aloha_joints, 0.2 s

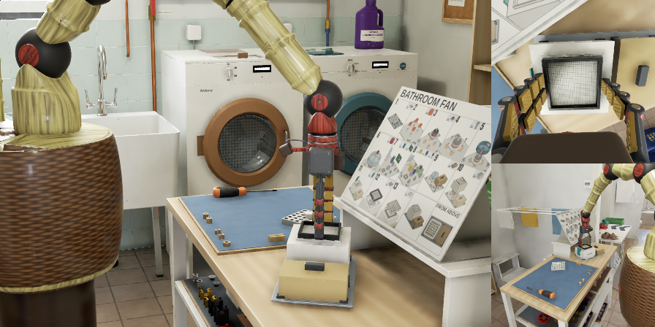R joints 56 40 30 68 0 41 -7, 416 -564 112, 0 -1 -100, -75 -66 0, 89. Torso joints 396. Base. Camera -640 -1631 616, 60 76 -24, 78 -62 0
[0.972, 0.700, 0.531, 1.183, 0.001, 0.715, -0.129, 0.67, 0.396, 0.000, 0.000, 0.000]

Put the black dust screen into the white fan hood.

[0.972, 0.704, 0.533, 1.182, 0.001, 0.710, -0.129, 0.59, 0.396, 0.000, 0.000, 0.000]
